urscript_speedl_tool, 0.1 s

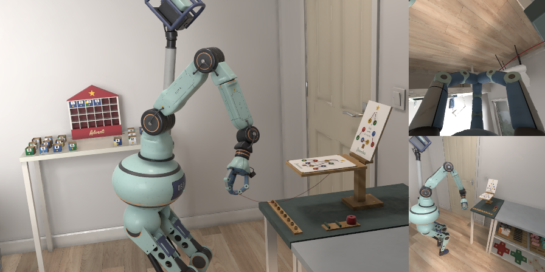R 61 675 1785, -33 79 -51, 31 -42 -85, 0, tips 0 -5 133, 7 4 134, -6 4 133. Base. Camera 1517, -2 24 97, 100 7 0

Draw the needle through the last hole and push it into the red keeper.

speedl(in_tool([-0.021, -0.088, 0.007, 0.75, 0.27, 0.94]), a=5)
rq_move(255)
set_thumb([0.000, 0.000, 0.000])
set_index([0.000, 0.000, 0.000])
set_middle([0.000, 0.000, 0.000])
set_base([0.000, 0.000, 0.00])
